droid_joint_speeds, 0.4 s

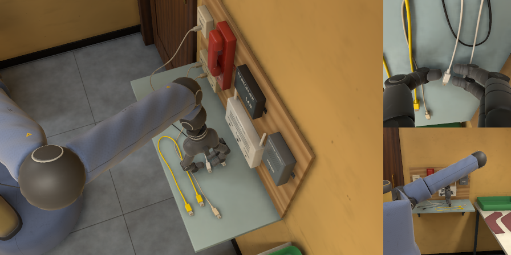R joints 26 116 -45 116 -64 3 129, 420 -809 4, 8 -17 -98, 90 -41 14, 21, tips 0 -22 157, 15 21 160, -15 21 160. Torso joints 567. Base. Camera -101 -1177 1238, 41 34 -85, 64 -77 0

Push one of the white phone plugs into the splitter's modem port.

[0.00, 0.00, 0.01, 0.00, -0.01, 0.00, 0.00, 0.92, 0.000, 0.012, 0.001, 0.000, -0.014, 0.001, 0.000, -0.014, 0.000, 0.000, 0.000, 0.000, 0.000]
